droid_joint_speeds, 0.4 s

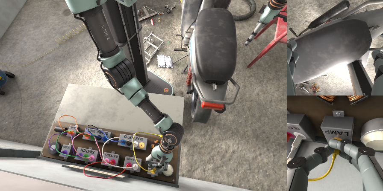R joints 17 11 57 -31 -70 -23, 501 -490 62, 7 -65 -76, 88 40 -26, 0, tips 0 -10 144, 12 -2 142, -12 14 147. L joints 19 16 94 16 -112 91, 502 326 221, 0 0 -100, 0 -100 0, 126, tips 0 75 145, 12 -74 147, -12 -74 147. Torso joints 917. Base. Camera 502 -447 844, -32 24 -91, 76 64 -10

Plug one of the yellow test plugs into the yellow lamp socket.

[-0.13, -0.04, 0.41, 0.07, -0.27, -0.06, 0.78, 0.000, -0.028, 0.002, 0.000, 0.052, 0.010, 0.000, 0.024, 0.000, 0.00, 0.00, 0.01, 0.00, 0.00, 0.00, 0.00, 0.000, 0.000, 0.000, 0.000, 0.000, 0.000, 0.000, 0.000, 0.000, 0.000, 0.000, 0.000, 0.000]
